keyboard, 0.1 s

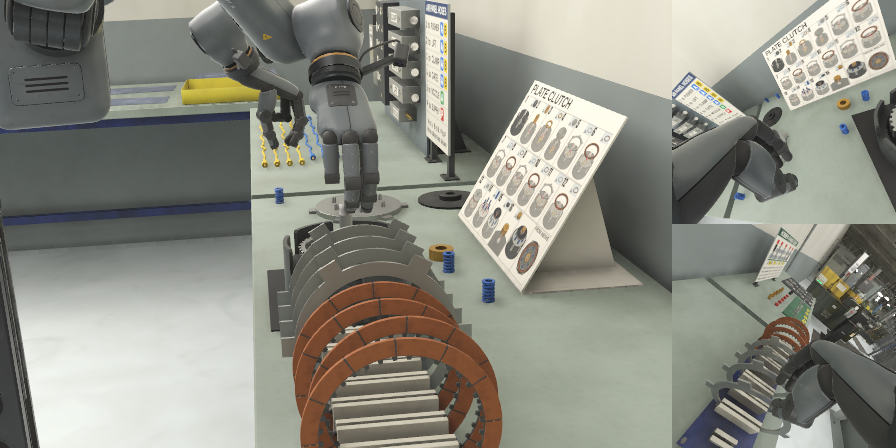R 16 264 974, -1 100 0, 10 0 -100, 20, tips 17 28 123, 25 65 125, 6 65 125, -13 40 67. L -105 290 1464, 0 100 0, -85 0 -52, 18, tips 17 -30 124, 25 -64 125, 6 -64 125, -13 -40 67. Base. Camera 493, -1 29 96, 100 4 0

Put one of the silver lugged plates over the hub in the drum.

R> f9
